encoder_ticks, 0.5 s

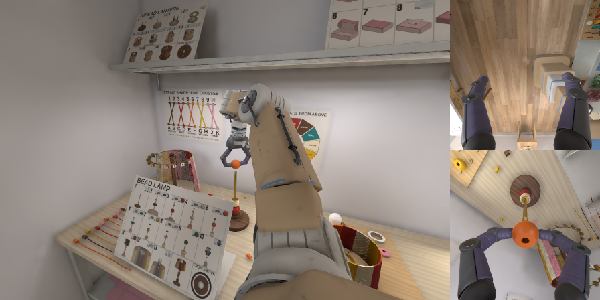R joints -22 131 -28 51 -55 59 33, 265 -750 279, 9 -11 -99, 74 67 0, 35, tips 0 -25 129, 0 26 130. L joints 139 27 -137 75 -84 45 -147, 436 362 296, 0 0 -100, 0 -100 0, 126, tips 0 75 146, 0 -74 147. Torso joints 481. Base. Head -69 19. Camera 56 -89 593, 34 -88 -33, -93 -36 0
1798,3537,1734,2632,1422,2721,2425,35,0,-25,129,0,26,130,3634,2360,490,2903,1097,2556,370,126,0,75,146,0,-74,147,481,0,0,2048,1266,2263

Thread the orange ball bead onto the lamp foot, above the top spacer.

1812,3528,1739,2650,1417,2698,2426,20,0,-18,126,0,12,124,3634,2360,490,2903,1097,2556,370,126,0,75,146,0,-74,147,481,0,0,2048,1266,2265
